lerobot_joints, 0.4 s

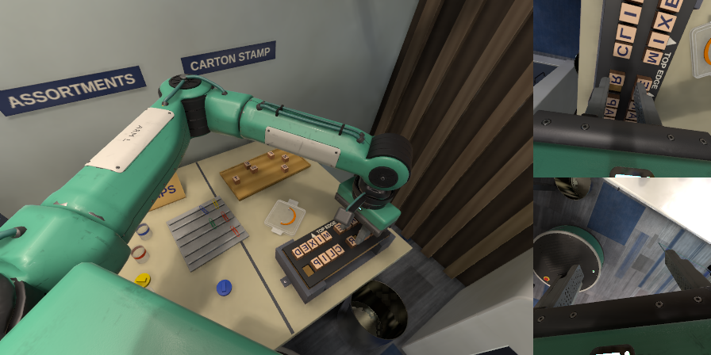R joints 30 124 -22 117 121 -88 12, 346 -532 307, 0 0 -100, 0 -100 0, 110. L joints 91 14 -93 108 90 -87 -122, 459 -48 102, 0 0 -100, 59 81 0, 33. Torso joints 465. Base. Head 22 45. Camera 129 27 558, 65 26 -71, 37 -93 0
{"right_j1.pos": 30.4, "right_j2.pos": 123.6, "right_j3.pos": -21.6, "right_j4.pos": 117.3, "right_j5.pos": 121.3, "right_j6.pos": -87.9, "right_j7.pos": 11.6, "right_grip.pos": 100, "left_j1.pos": 91.0, "left_j2.pos": 13.7, "left_j3.pos": -93.1, "left_j4.pos": 107.9, "left_j5.pos": 89.8, "left_j6.pos": -86.7, "left_j7.pos": -121.9, "left_grip.pos": 30, "t1.pos": 464.8, "forward.pos": 0.0, "left.pos": 0.0, "turn_left.pos": 0.0, "pan.pos": 21.6, "tilt.pos": 45.3}

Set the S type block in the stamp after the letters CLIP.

{"right_j1.pos": 30.4, "right_j2.pos": 123.6, "right_j3.pos": -21.6, "right_j4.pos": 117.3, "right_j5.pos": 121.3, "right_j6.pos": -87.9, "right_j7.pos": 11.6, "right_grip.pos": 100, "left_j1.pos": 92.1, "left_j2.pos": 26.4, "left_j3.pos": -91.4, "left_j4.pos": 108.6, "left_j5.pos": 91.4, "left_j6.pos": -88.7, "left_j7.pos": -109.8, "left_grip.pos": 27, "t1.pos": 464.7, "forward.pos": 0.1, "left.pos": 0.1, "turn_left.pos": 0.0, "pan.pos": 21.5, "tilt.pos": 45.4}
